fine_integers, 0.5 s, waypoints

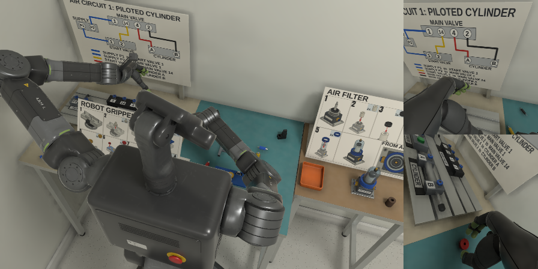R 523 106 39, 0 0 -100, 77 64 0, 33, tips 15 23 124, 24 71 125, 6 71 125, -10 40 66, -22 39 60. L 532 303 270, 29 -51 -81, -86 -50 0, 96, tips 15 12 123, 21 -106 124, 4 -106 125, -13 -107 122, -28 -104 102. Base. Camera -355 -198 1159, 61 19 -77, 30 -95 0
52292,10580,3860,13362,28421,-9,3268,1509,2313,12407,2367,7054,12520,615,7107,12487,-967,3999,6617,-2159,3926,5976,53168,30290,27047,23632,-13601,7639,9600,1502,1197,12309,2110,-10565,12424,398,-10619,12530,-1255,-10690,12154,-2815,-10437,10222,0,0,0

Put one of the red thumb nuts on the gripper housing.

52490,10754,1779,13369,28416,1,3033,1509,2512,12407,2367,6855,12520,615,6907,12487,-971,3998,6625,-2143,3928,5985,53150,30293,27056,23628,-13597,7637,9600,1499,1194,12310,2112,-10563,12425,398,-10616,12531,-1257,-10691,12153,-2816,-10435,10224,-6,-4,0
